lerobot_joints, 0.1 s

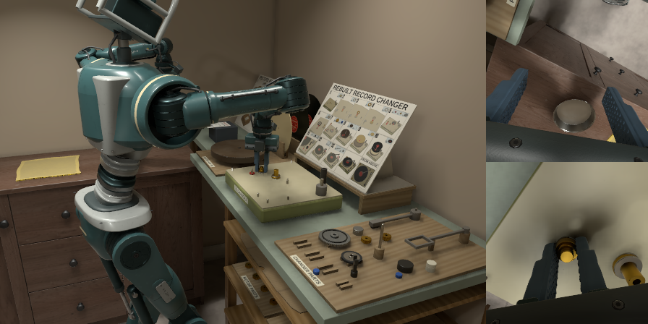R joints 98 23 -113 95 -85 69 31, 459 -80 70, 1 0 -100, 61 -79 1, 20. L joints 146 81 -125 129 -71 101 -43, 307 329 253, 0 0 -100, -100 1 0, 80. Torso joints 446. Base. Camera -397 -1093 583, 57 75 -35, 80 -60 1
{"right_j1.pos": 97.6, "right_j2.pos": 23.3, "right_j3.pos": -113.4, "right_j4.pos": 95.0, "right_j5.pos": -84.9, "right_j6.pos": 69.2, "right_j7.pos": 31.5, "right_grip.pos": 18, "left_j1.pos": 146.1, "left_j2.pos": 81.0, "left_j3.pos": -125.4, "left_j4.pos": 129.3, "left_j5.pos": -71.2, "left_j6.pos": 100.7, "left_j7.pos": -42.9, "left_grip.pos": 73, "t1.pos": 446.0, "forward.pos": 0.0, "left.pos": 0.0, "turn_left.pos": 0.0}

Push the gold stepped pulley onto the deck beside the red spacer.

{"right_j1.pos": 96.2, "right_j2.pos": 22.8, "right_j3.pos": -114.0, "right_j4.pos": 93.8, "right_j5.pos": -85.5, "right_j6.pos": 68.3, "right_j7.pos": 31.1, "right_grip.pos": 0, "left_j1.pos": 145.9, "left_j2.pos": 80.7, "left_j3.pos": -125.5, "left_j4.pos": 128.8, "left_j5.pos": -71.1, "left_j6.pos": 100.5, "left_j7.pos": -43.2, "left_grip.pos": 73, "t1.pos": 445.3, "forward.pos": 0.0, "left.pos": 0.1, "turn_left.pos": 0.0}
